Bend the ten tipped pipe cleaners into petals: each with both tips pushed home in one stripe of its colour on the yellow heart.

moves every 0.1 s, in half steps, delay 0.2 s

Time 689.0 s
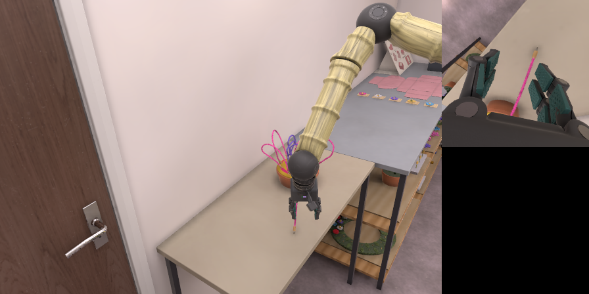C528 R553688475513596524403507524060e613552519

R487548513493510501484
R497548509499504501500
R503544506500502503496
R506532503
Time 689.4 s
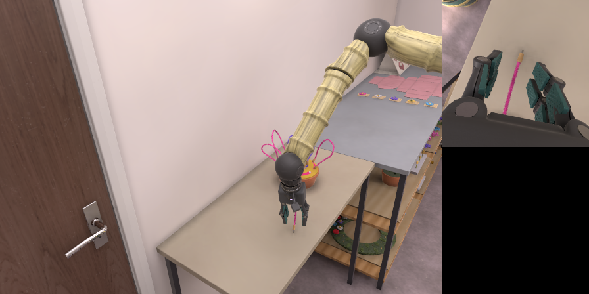C528 R548698480514598514407508536043e613562522

R503518503
R501508501
hold
hold
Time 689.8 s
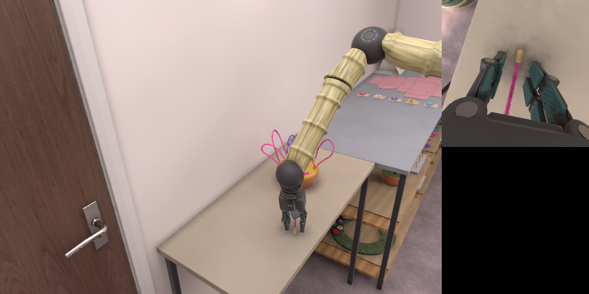C528 R548704480513598514407507536040e612565522

R500498500500500500460
hold
hold
hold
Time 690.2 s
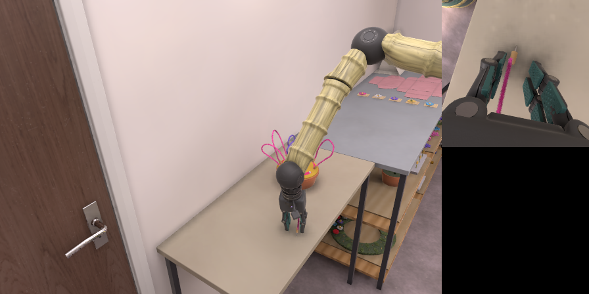C528 R549704481513598514407507536036e612565522

hold
hold
hold
hold
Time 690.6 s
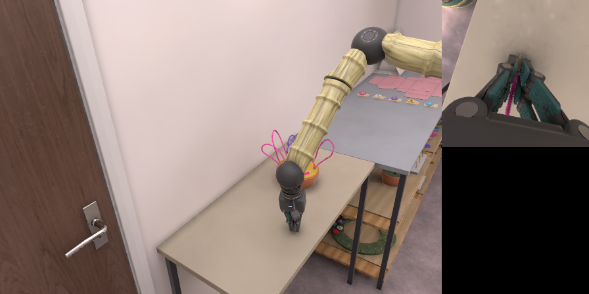C528 R548704481513598514407507536007e612565522

R500500500500500500510
R500500500500500500508
hold
hold
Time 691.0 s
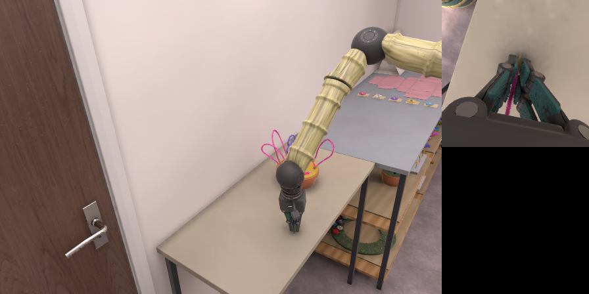C528 R548704481513598514407507536016e612565522

R501500501
R503498508
R503498508500500500485
R501498504
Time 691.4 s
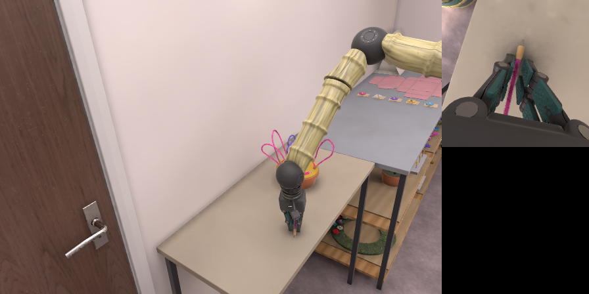C528 R549705481513598514407507536015e613565523

hold
hold
hold
hold
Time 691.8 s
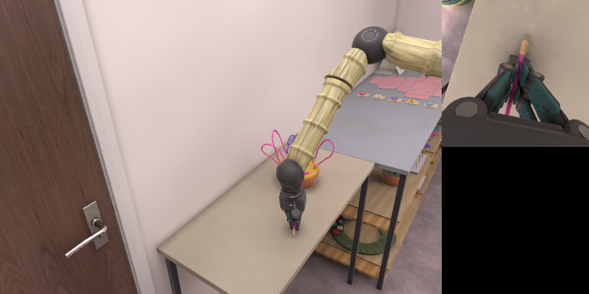C528 R549704482513598514407507536005e613565523

R503496506507498496500
R504494513514498494500
R503494508
R501496501503500500510
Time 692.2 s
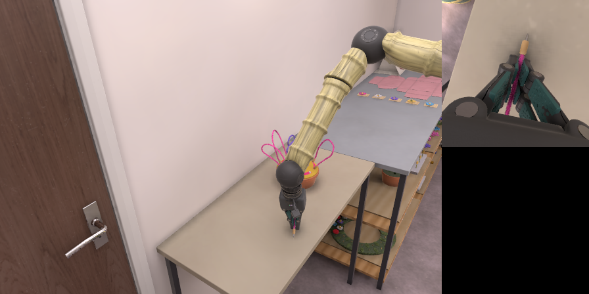C528 R550704483515597519407507536005e611564521

R501500501
hold
hold
R499500496
